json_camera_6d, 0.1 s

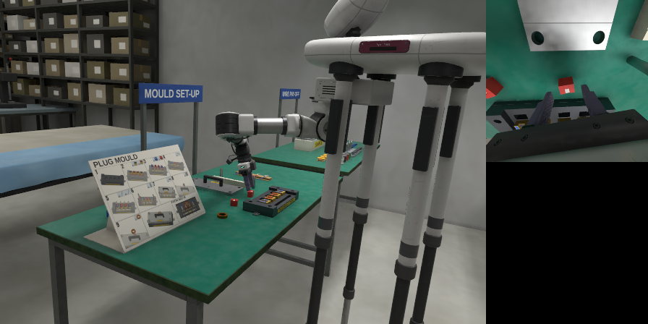R 34 115 1643, 20 97 15, 27 -20 94, 54. Base. Camera 523, 6 -97 -22
{"arm": {"position": [0.034, 0.115, 1.643], "rotation": [-0.942, 0.150, 0.301, 0.269, -0.197, 0.943], "gripper": 0.054}, "base": [0.000, 0.000, 0.000]}

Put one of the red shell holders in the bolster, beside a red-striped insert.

{"arm": {"position": [0.033, 0.128, 1.645], "rotation": [-0.924, 0.138, 0.356, 0.328, -0.190, 0.925], "gripper": 0.054}, "base": [0.000, 0.000, 0.000]}
